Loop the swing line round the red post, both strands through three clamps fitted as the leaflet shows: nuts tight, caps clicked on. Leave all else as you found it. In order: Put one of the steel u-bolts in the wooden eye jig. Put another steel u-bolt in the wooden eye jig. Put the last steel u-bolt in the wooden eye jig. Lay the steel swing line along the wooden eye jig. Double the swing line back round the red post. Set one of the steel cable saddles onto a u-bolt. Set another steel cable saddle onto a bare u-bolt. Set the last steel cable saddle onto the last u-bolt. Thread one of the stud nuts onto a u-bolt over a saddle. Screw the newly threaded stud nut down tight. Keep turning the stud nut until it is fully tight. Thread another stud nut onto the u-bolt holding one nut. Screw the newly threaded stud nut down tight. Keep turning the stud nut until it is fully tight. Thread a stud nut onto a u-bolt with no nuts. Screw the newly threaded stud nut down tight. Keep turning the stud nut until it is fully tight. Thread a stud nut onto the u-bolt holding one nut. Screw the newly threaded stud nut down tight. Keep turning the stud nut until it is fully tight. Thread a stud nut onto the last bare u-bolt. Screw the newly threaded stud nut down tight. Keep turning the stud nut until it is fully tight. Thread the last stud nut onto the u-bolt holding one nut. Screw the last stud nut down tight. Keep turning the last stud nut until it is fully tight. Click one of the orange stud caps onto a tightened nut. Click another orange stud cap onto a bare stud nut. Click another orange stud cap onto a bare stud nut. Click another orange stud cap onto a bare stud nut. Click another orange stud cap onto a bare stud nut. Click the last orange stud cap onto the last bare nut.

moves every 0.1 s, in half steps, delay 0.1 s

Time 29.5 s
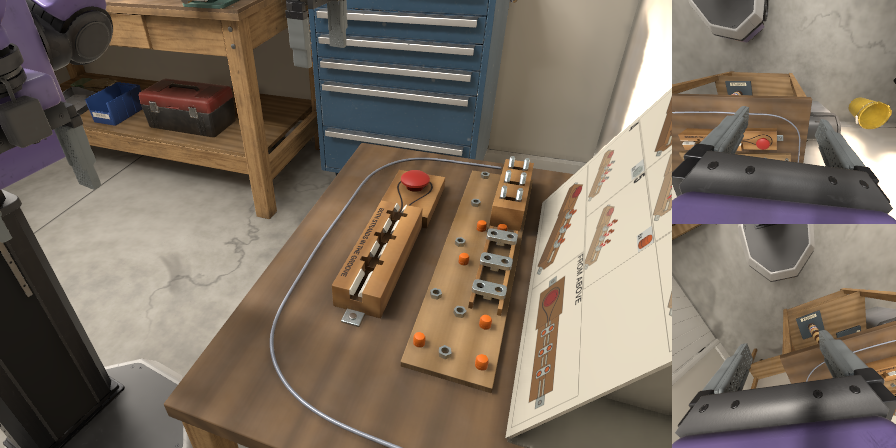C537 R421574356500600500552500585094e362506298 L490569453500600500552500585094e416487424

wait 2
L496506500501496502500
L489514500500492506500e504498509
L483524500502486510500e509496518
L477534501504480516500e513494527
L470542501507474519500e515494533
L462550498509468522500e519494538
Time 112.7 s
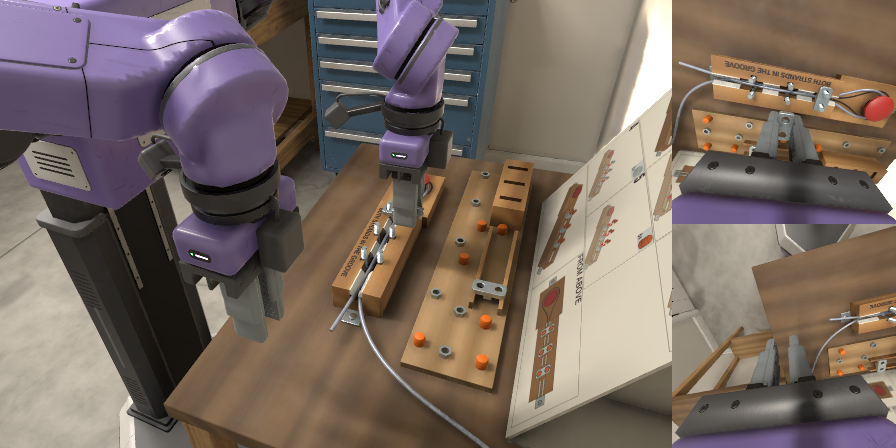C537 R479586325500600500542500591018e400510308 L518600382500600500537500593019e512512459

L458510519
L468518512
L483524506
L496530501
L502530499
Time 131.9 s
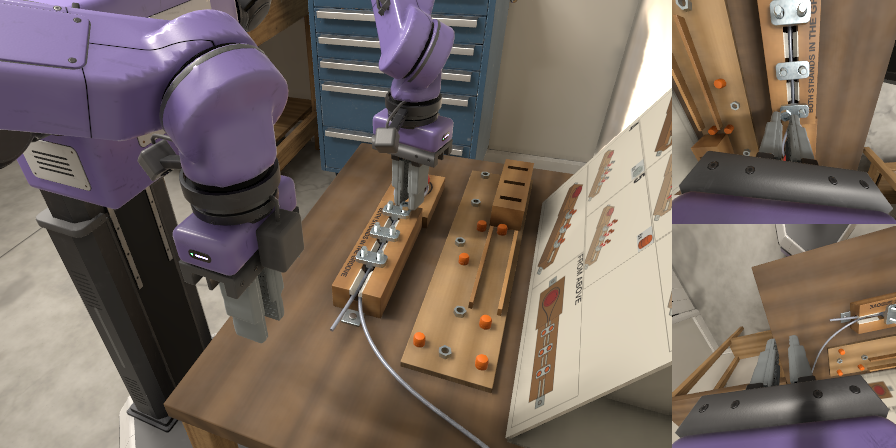C537 R479586325500600500542500591018e400510308 L521606398500600500420500561012e501499461

hold
L503502495500544500500
L504502493500588500500e537528523
L506504490500622500500
L505504488500632500500e554548533
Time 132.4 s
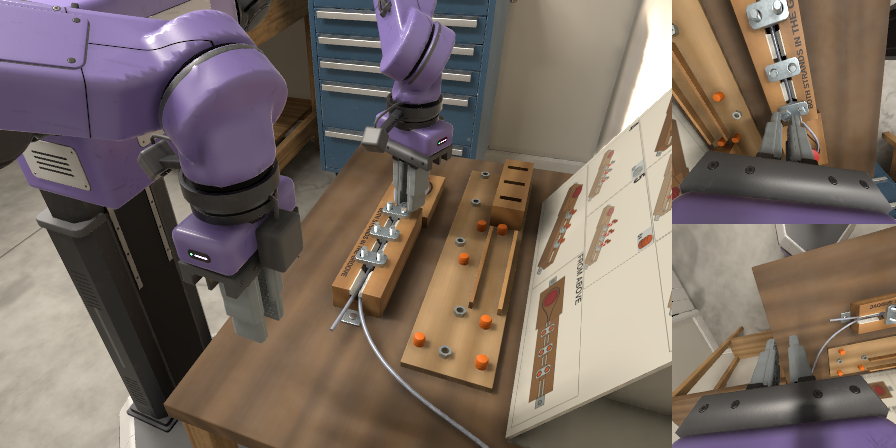C537 R479586325500600500542500591018e400510308 L521606398500600500441500581012e503500462

L503504487500634500500e551550530
L501504487500634500500e548552527
L499504488498634501500e543552524
L497504488498636501500e539552521
L495504489498636501500e534552518
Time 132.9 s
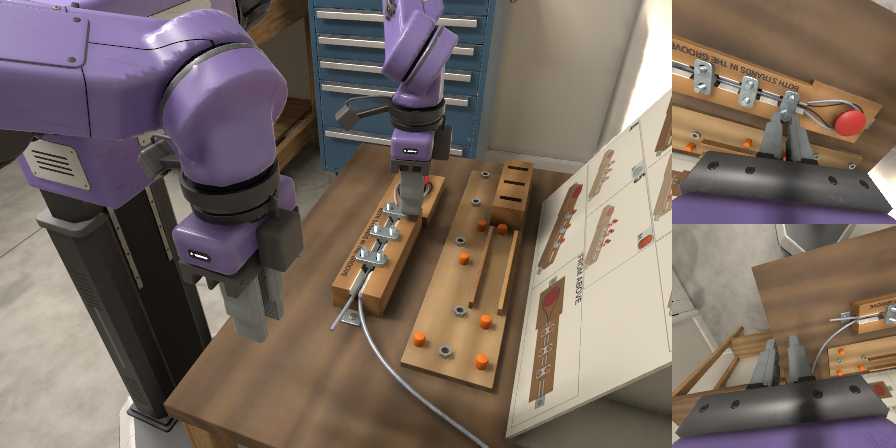C537 R479586325500600500542500591018e400510308 L522606396500600500533500594012e513510468

L493504489500636500500e531552517
L492504492500634500500e529550515
L490504494500628500500e526548514
L493504496498592501500
L498502499500542500510
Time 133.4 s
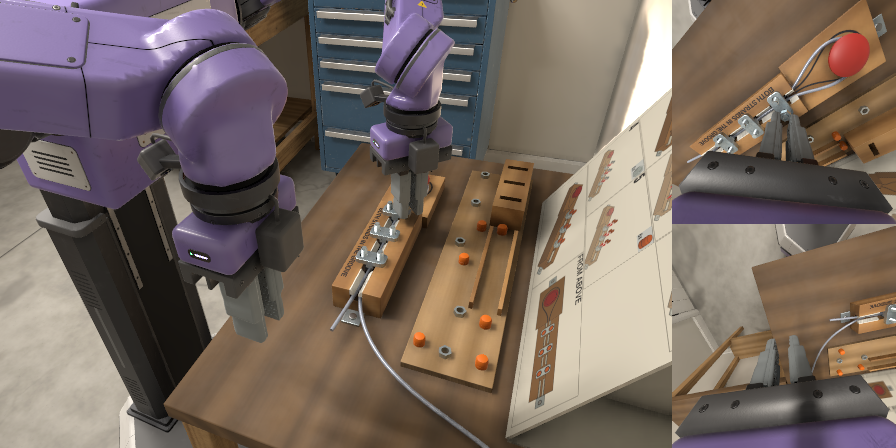C537 R479586325500600500542500591018e400510308 L520606394500600500596500527012e519520472

L502502501500472500508
L507500502500414500500e485470491
L509498504500376500500
L510498508500362500500e472452489
L509498510500358500500e469450485
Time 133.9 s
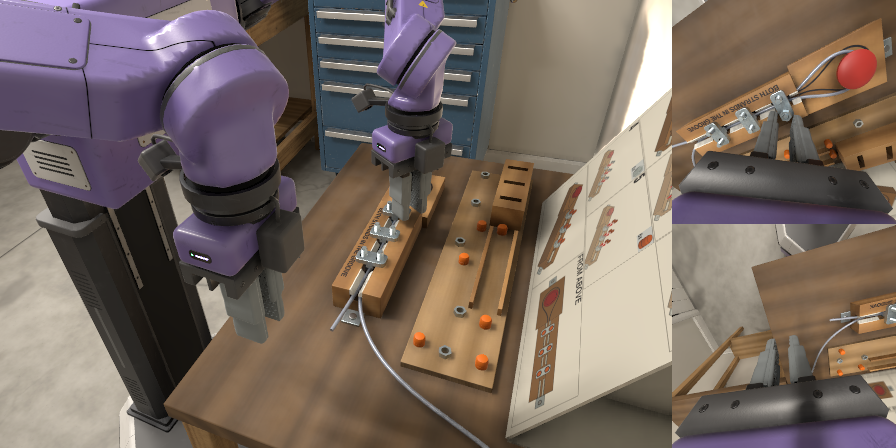C537 R479586325500600500542500591018e400510308 L521606394500600500580500560020e519518471

L507498511499356498500e465450486
L503498512499356498500e462448481
L501500512500358500500e457448478
L499500513500358500500e452450475
L497500513500366500500e452454473
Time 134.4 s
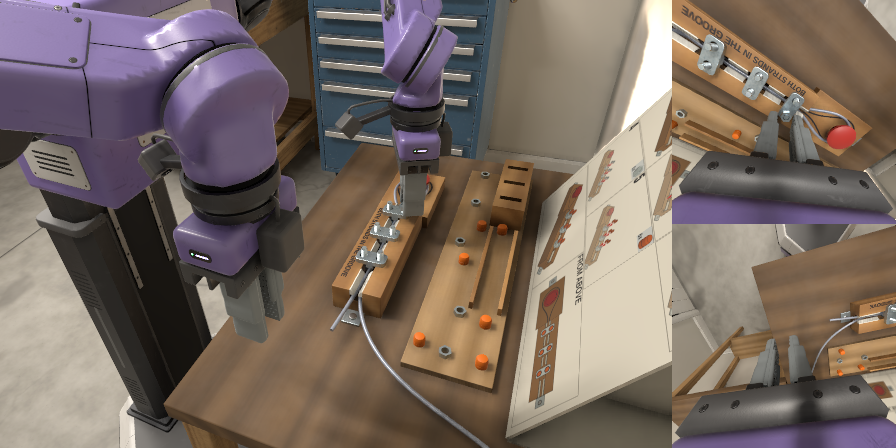C537 R479586325500600500542500591018e400510308 L522606397500600500477500597020e509505466

L498500509500404500500e464468481
L499498504500456500480e483484492
L501500498500528500500
L502500493500588500500e535530522
L503500489500626500500
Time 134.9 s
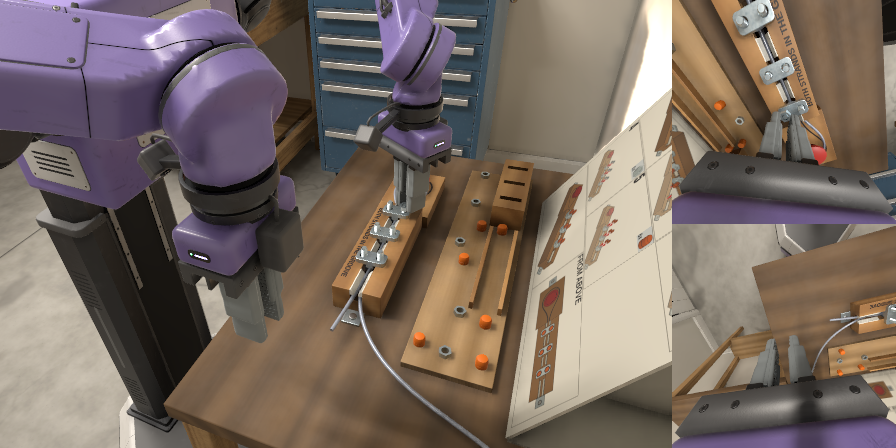C537 R479586325500600500542500591018e400510308 L522606398500600500450500586013e505502464

L503500487500640500500e549552531
L499500488500642500500e546554525
L497500488498642501500e543556524
L495500489498642501500e537552521
L493502489500642500500e534552518
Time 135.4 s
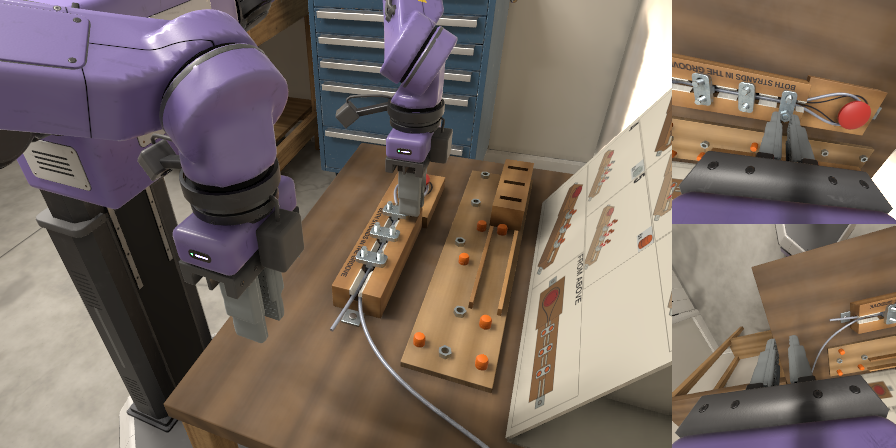C537 R479586325500600500542500591018e400510308 L521606395500600500547500588012e514512469

L492502492500642500500e529552515
L490502492500636500500e526550514
L493502496500596500500
L497500497500544500510
L504500499498470501508
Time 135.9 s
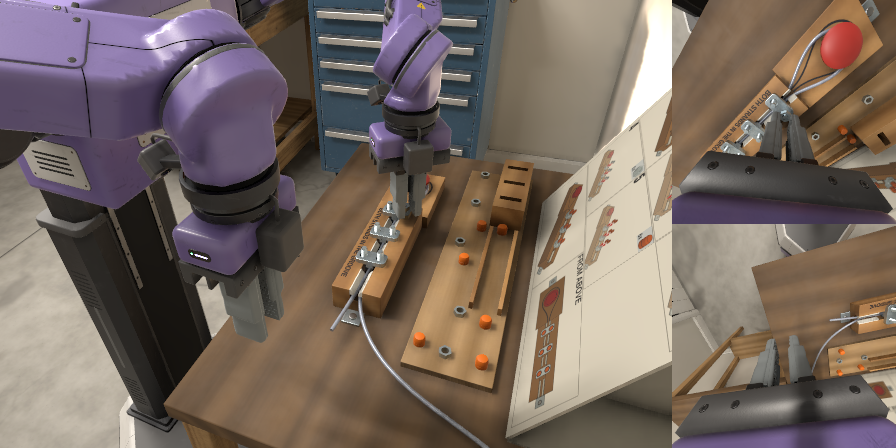C537 R479586326500600500542500591018e400510308 L520606394500600500599500516012e521523472

L509500502498412501500e486470493
L510500506500374500500e479458489
L508500508500360500500e474454486
L507500511500358500500e469450483
L505500511500358500500e464448482
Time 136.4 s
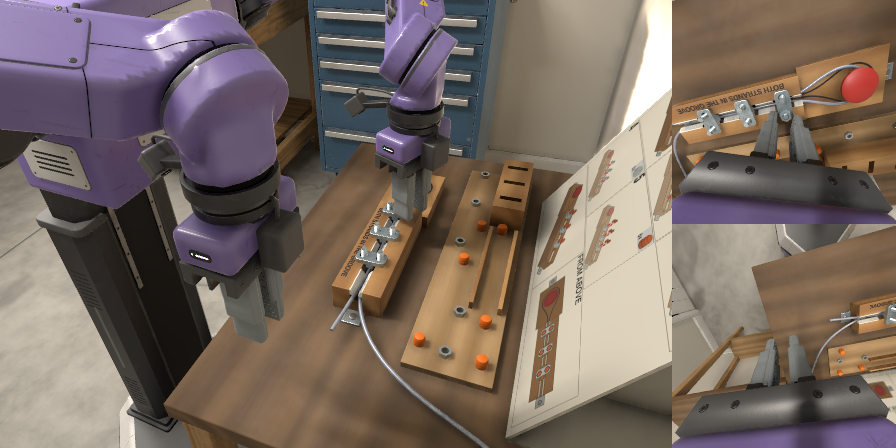C537 R479586325499600500542500591018e400510308 L521606395500600500565500576020e518517471

L503498512500358500500e460448482
L501498512500358500500e457448478
L499498513500358500500e454448475
L499500513500364500500e454452473
L498500509500404500500e463468479
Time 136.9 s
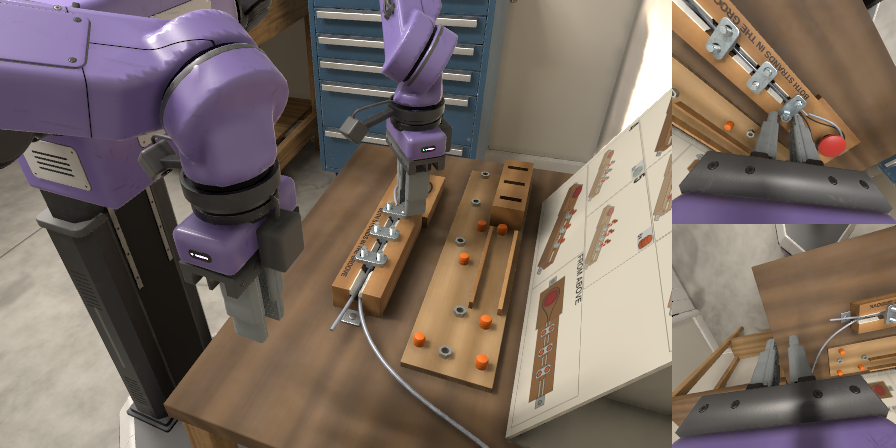C537 R479586325500600500542500591018e400510308 L522606397500600500458500591020e507504465

L499500504500456500480e483486492
L501500498500530500500
L502500493500588500500e534530520
L503500489500626500500
L503500487500640500500e549552529
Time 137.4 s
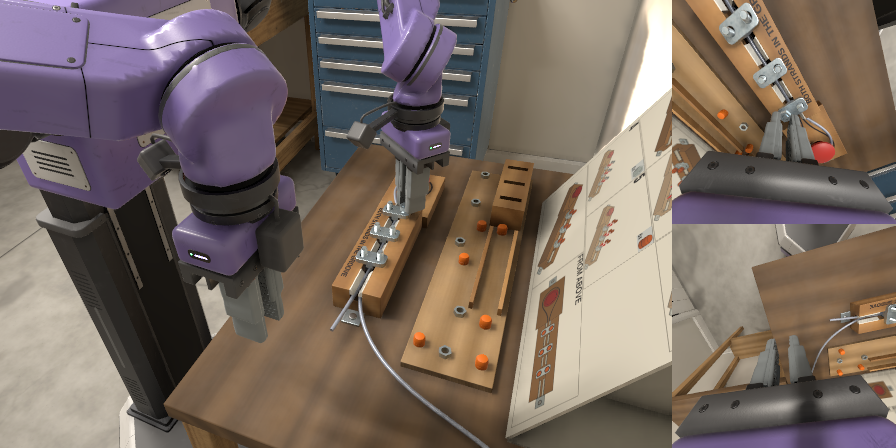C537 R479586325500600500542500591018e400510308 L522606397500600500476500597012e509505466

L499500488500642500500e546554525
L497502488500642500500e541556524
L495502489498642501500e537554521
L493502489498642501500e532552519
L492502492498642501500e529552517
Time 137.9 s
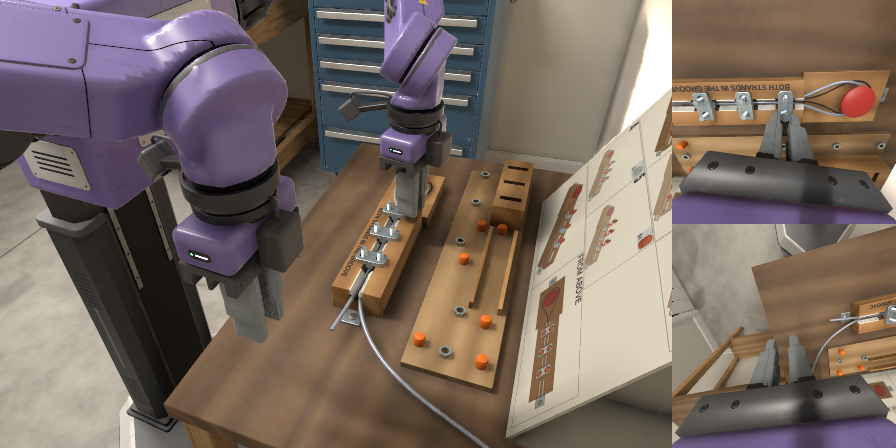C537 R479586325500600500542500591018e400510308 L521606395500600500572500570012e517517471

L490502492500634500500e526548514
L493500496500596500500
L497500497500552500500
hold
hold
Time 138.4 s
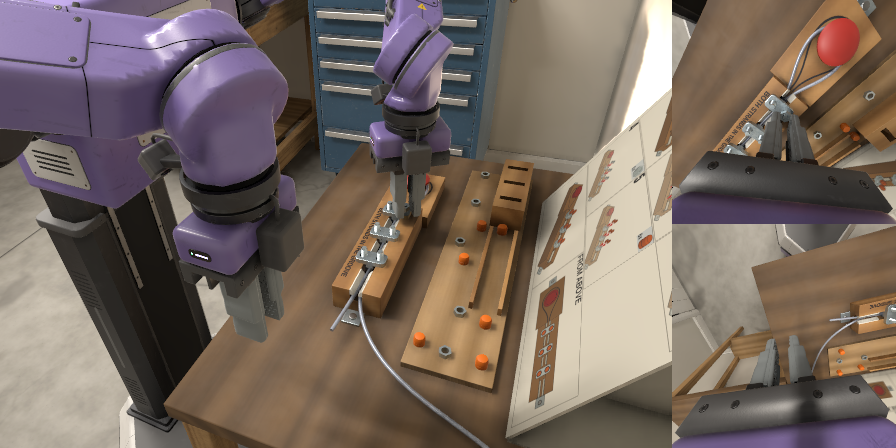C537 R479586325500600500542500591018e400510308 L520606394500600501599500513012e521523473

hold
L504500499498452499510
L509500502499406498508e483468492
L509500504500370500500e476456488
L508500508500360500500e474454486
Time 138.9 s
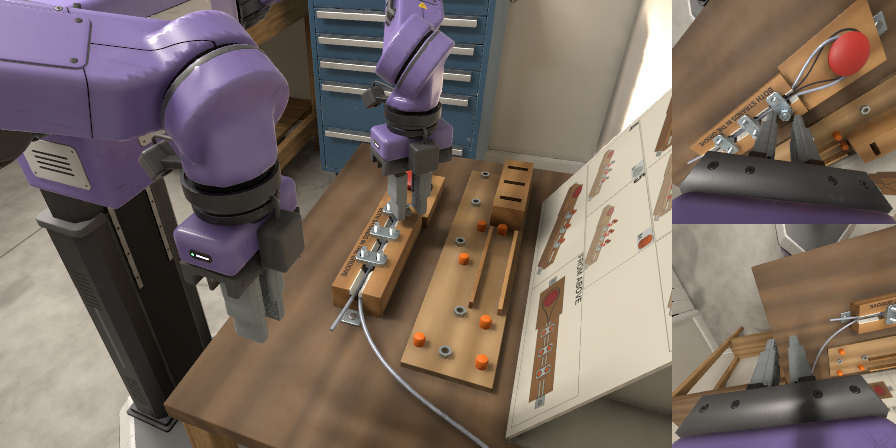C537 R479586325499600500542500591018e400510308 L521606394500600500586500552020e519519471

L507500511500358500500e469448485
L507500513500356500500e465448484
L505500511500356500500e462448481
L503498512499356498500e457448478
L499498513499358498500e454448475
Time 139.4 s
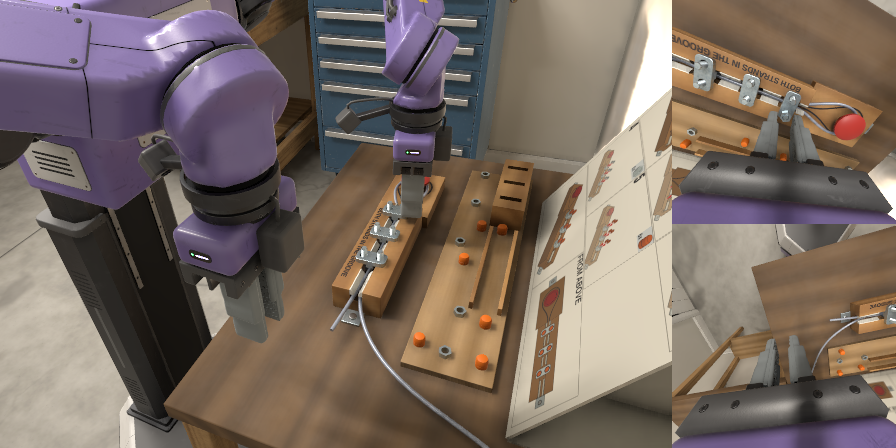C537 R479586325499600500542500591018e400510308 L522606396500600500498500600020e512508467

L497498513500366500500e454452473
L496500509500404500500e466468480
L499500504500456500480
L501500498500530500500
L502500493500588500500
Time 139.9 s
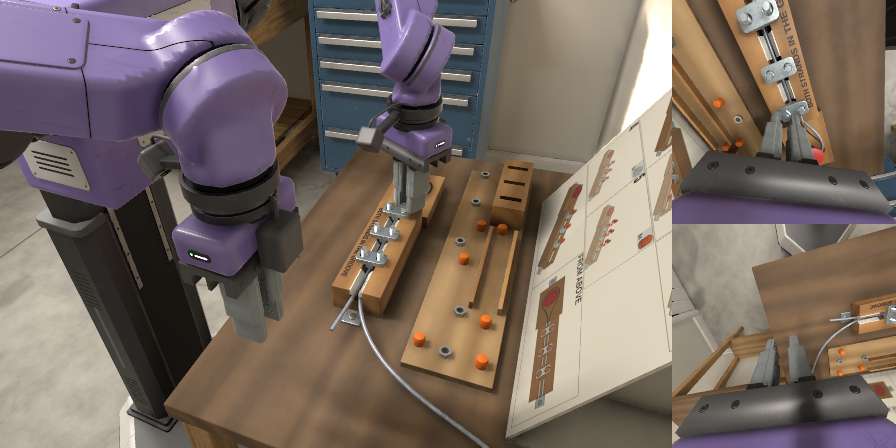C537 R479586325500600500542500591018e400510308 L521606398500600500444500583012e506502464

L503500489500626500500e546546527
L501500487500640500500e549554529
L498500486500642500500e548556527
L496500486501642502500e541554522
L495500487501642502500e536552519
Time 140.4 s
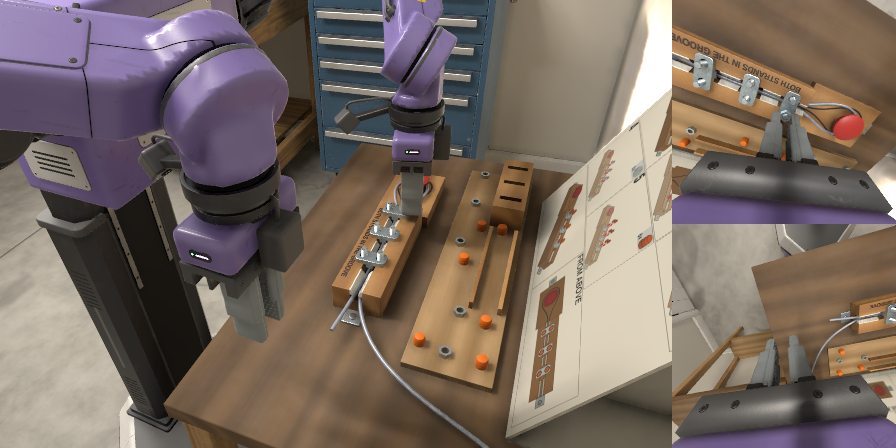C537 R479586325500600500542500591018e400510308 L522606396501600500528499596012e513510469

L493502489499642502500e531552517
L492502492498642501500e529552517
L490502492498634501500e525548516
L493500496498596501500e517534510
L497500497500544500510
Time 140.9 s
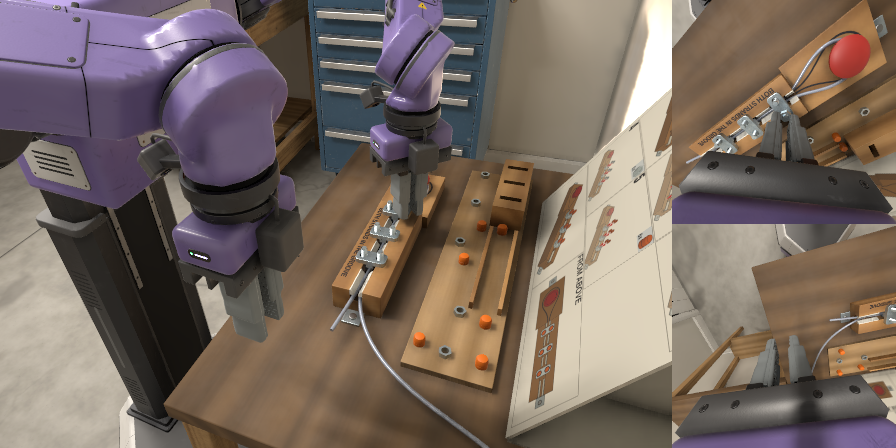C537 R479586326500600500542500591018e400510308 L520606394500600500598500521012e521523472

L502500499500472500508
L506500500499412498500e485470491
L510500506500374500500
L508500508498360501500e474454488
L509500510498358501500e470450487
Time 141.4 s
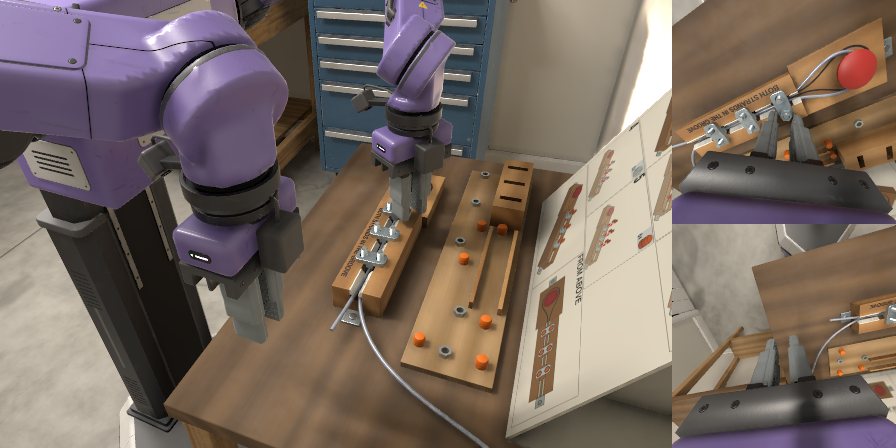C537 R479586325500600500542500591018e400510308 L521607394500600500580500560020e519519471

L507500511500358500500e467450486
L503498512500358500500e462450481
L501498512500356500500e459448478
L499498513500356500500e454448475
L499500513500364500500e454452473
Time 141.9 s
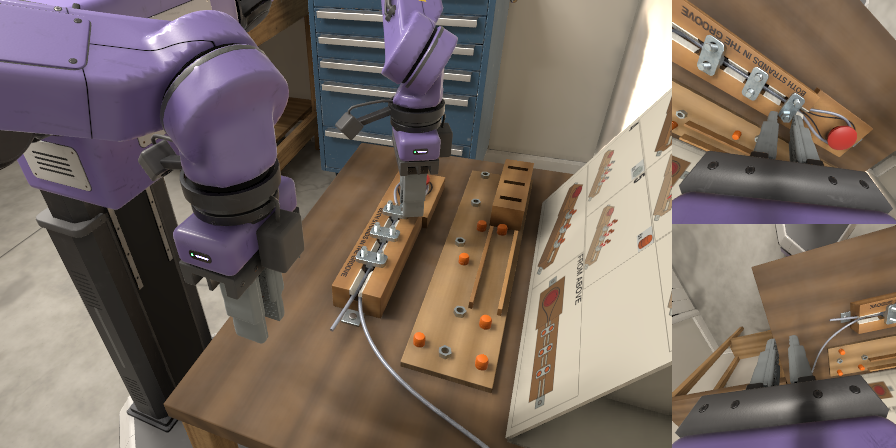C537 R479586325500600500542500591018e400510308 L522606397500600500477500597020e510506467

L498500509500404500500e466468480
L499500504500456500480e483486492
L501500498500530500500
L502500493500588500500e534532520
L503500489500626500500
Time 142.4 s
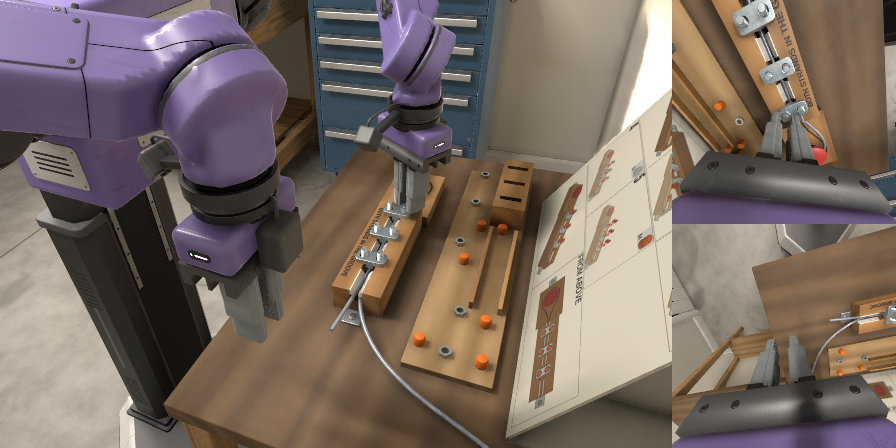C537 R479586325500600500542500591018e400510308 L522606397500600500457500590013e508504465

L501500487500640500500e548552527
L499500488500642500500e543554524
L497500488500642500500e541556522
L495500489500642500500e536554519
L493502489500642500500e531552517
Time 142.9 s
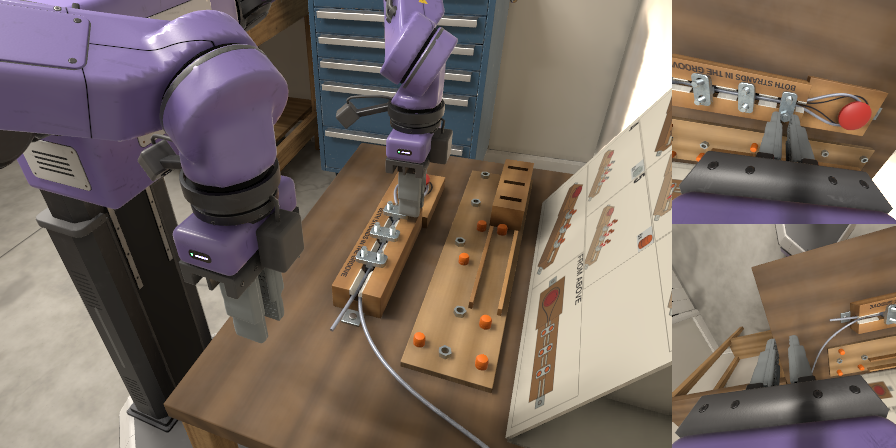C537 R479586325500600500542500591018e400510308 L521606395500600500547500588012e515513469

L492502492498642501500e529552515
L490502492498636501500e524548514
L493502496498596501500e517534510
L497500497500544500510
L504500499500470500508
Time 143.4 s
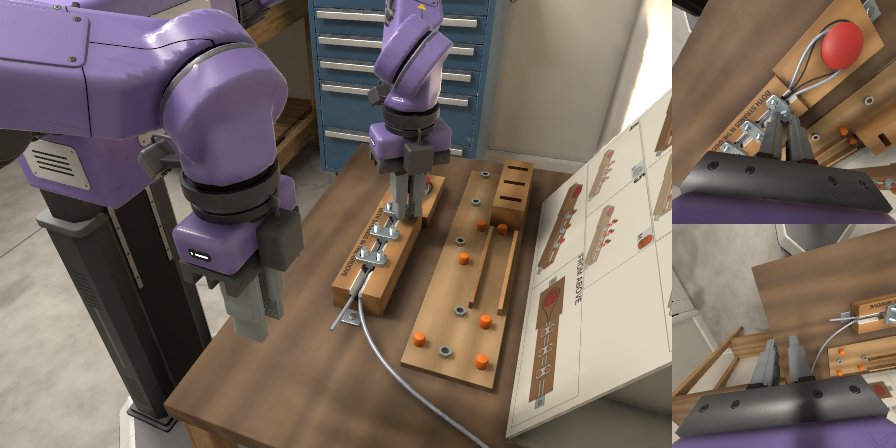C537 R479586326500600500542500591018e400510308 L520606394500600500599500516023e521523473

L506500500500412500500e485472491
L510500506500374500500
L508500508500362500500e474454488
L509500510500358500500e472450487
L507500511500358500500e467450486
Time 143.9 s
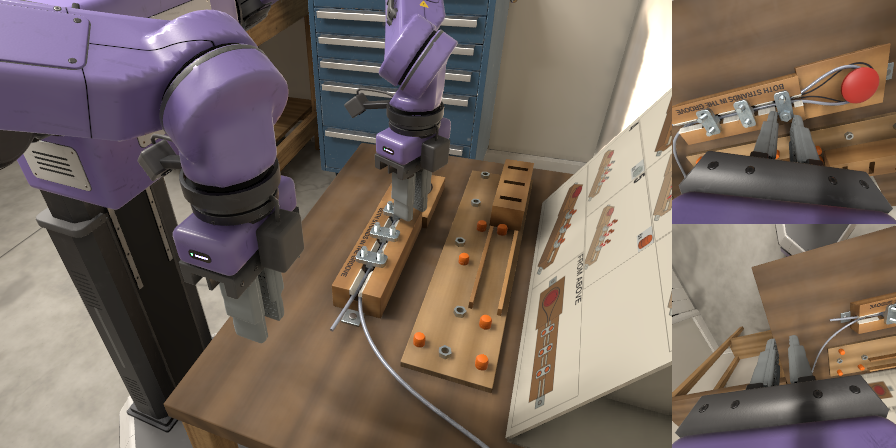C537 R479586325500600500542500591018e400510308 L521607395500600500557500582020e517515470

L503500512500356500500e462448483
L501498512499358498500e460448480
L497498513499358498500e455448477
L497498513500366500500e454452475
L498500509500404500500e466466480
